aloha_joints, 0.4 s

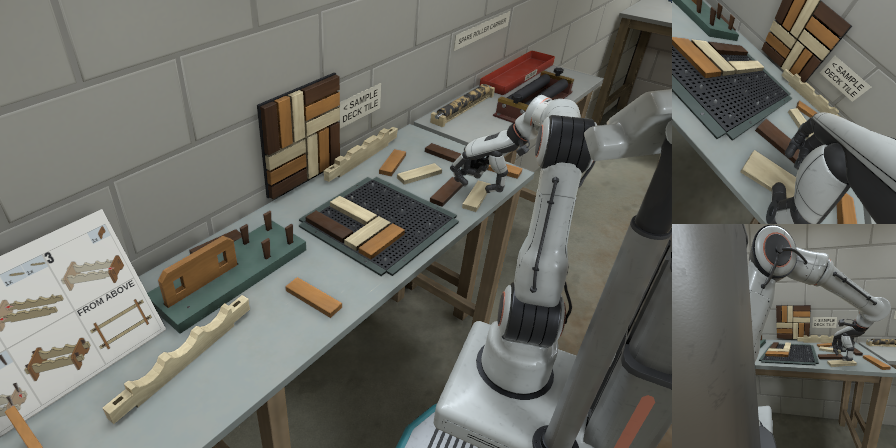R joints 76 15 98 20 75 -114, 316 -487 889, 0 1 -100, 100 -2 0, 31, tips 23 31 157, 23 103 159, 8 62 106, -15 57 94, -31 56 85. Torso joints 356. Base. Camera 37 882 1787, 38 -70 -61, -88 -48 -1
[1.334, 0.263, 1.715, 0.347, 1.301, -1.982, 0.22, 0.023, 0.031, 0.157, 0.023, 0.103, 0.159, 0.008, 0.062, 0.106, -0.015, 0.057, 0.094, -0.031, 0.056, 0.085, 0.356, 0.000, 0.000, 0.000]

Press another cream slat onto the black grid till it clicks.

[1.337, 0.269, 1.766, 0.381, 1.256, -2.018, 0.22, 0.023, 0.031, 0.157, 0.022, 0.103, 0.160, 0.009, 0.062, 0.105, -0.014, 0.057, 0.094, -0.030, 0.056, 0.084, 0.356, 0.000, 0.000, 0.000]
